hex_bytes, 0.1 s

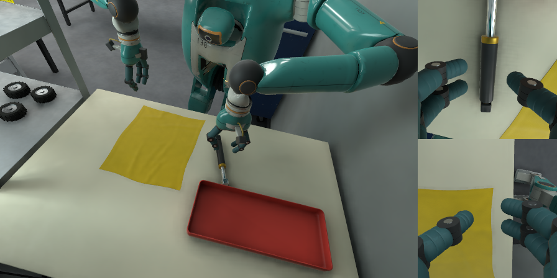R -198 441 589, 0 100 0, 23 0 97, 26, tips 0 -22 145, 12 21 146, -12 21 146. L 104 465 358, 0 100 -1, -100 0 -10, 38, tips 0 28 146, 12 -27 147, -12 -27 147. Base. Camera 552, 9 77 63, 99 -11 0

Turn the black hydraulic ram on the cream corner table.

800800800800800800C9D8008008008008008008008008007CC80D878800800800B2E800800800800800800800800800800800800
